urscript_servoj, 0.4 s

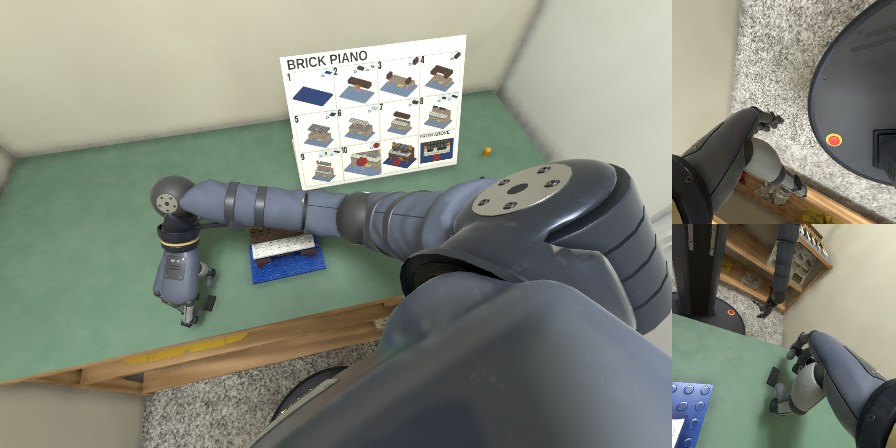R joints 38 12 -49 83 73 -94 -79, 425 2 831, -1 0 -100, -63 77 0, 26, tips 16 18 107, 16 76 108, 6 44 74, -10 40 66, -22 39 60. L joints -25 5 2 59 -1 -50 29, 32 271 460, -72 -21 -66, -53 -44 72, 96, tips 15 12 123, 21 -106 124, 4 -106 125, -13 -107 122, -28 -104 102. Torso joints 739. Base. Head -43 58. Camera 100 -47 1436, 38 -36 -85, -69 -73 0
servoj([0.6561, 0.2161, -0.8555, 1.4406, 1.2659, -1.6443, -1.3792]) # right
rq_move(185) # right
set_thumb([0.016, 0.018, 0.107]) # right
set_index([0.016, 0.076, 0.108]) # right
set_middle([0.006, 0.044, 0.074]) # right
set_ring([-0.010, 0.040, 0.066]) # right
set_little([-0.022, 0.039, 0.060]) # right
servoj([-0.4330, 0.0901, 0.0267, 1.0372, -0.0131, -0.8660, 0.5002]) # left
rq_move(0) # left
set_thumb([0.015, 0.012, 0.123]) # left
set_index([0.021, -0.106, 0.124]) # left
set_middle([0.004, -0.106, 0.125]) # left
set_ring([-0.013, -0.107, 0.122]) # left
set_little([-0.028, -0.104, 0.102]) # left
set_torso([0.739])
set_base([0.000, 0.000, 0.0000])
set_head([-0.7580, 1.0118])

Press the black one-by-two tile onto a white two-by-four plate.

servoj([0.6502, 0.2183, -0.8573, 1.4324, 1.2616, -1.6349, -1.3908]) # right
rq_move(184) # right
set_middle([0.006, 0.044, 0.075]) # right
set_little([-0.021, 0.039, 0.060]) # right
set_base([0.000, 0.000, -0.0004])
